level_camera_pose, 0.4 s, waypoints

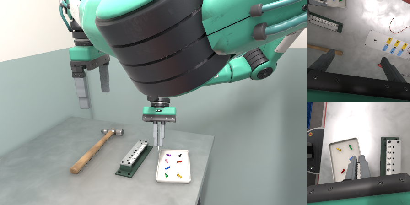R 3 411 709, -7 86 -51, -99 1 15, 7. L -148 184 559, 0 100 0, -20 0 -98, 110. Camera 505, -1 35 94, 100 3 0
R501603427493586449401501515007 L463546390500600500480500402110

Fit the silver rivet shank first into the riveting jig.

R485603433505599486402502480000
